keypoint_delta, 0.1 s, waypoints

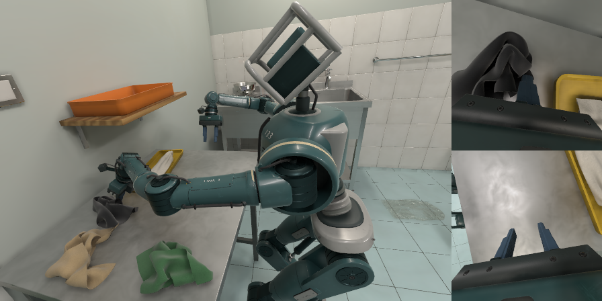R -120 393 989, -12 90 -41, -96 -1 28, 46. L -484 490 688, -52 84 14, 26 0 97, 0. Base. Camera 1330, -4 42 91, 99 10 0

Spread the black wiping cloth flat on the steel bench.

R500500500499501500499500500 L499500496505498530489497471 B500500500
